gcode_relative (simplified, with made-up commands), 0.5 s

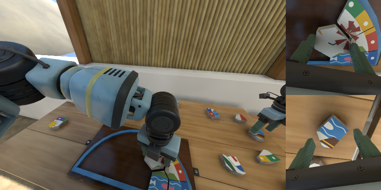R 548 -527 48, -1 0 -100, 21 -98 0, 75. L 387 -26 71, 0 0 -100, -38 -93 0, 67. Base. Camera 229 6 426, 83 6 -55, 7 -100 0

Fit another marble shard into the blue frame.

T2 G91 G1 X0.2 Y0.6 Z-20.6 A0.0 B0.0 C0.0 S41.4
